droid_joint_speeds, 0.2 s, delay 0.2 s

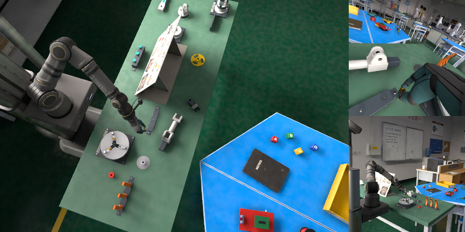R joints -65 46 -61 116 21 12 72, 536 27 57, 33 18 -93, 48 -88 0, 3, tips 13 27 105, 14 49 106, 6 37 57. Torso joints 513. Base. Camera 789 -223 1212, -10 30 -95, 95 31 0

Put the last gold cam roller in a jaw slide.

[-0.15, 0.05, -0.44, 0.25, -0.06, 0.33, 0.31, 1.00, 0.000, 0.000, 0.000, 0.000, 0.000, 0.000, 0.000, 0.000, 0.000, -0.004, 0.000, 0.000, 0.00]
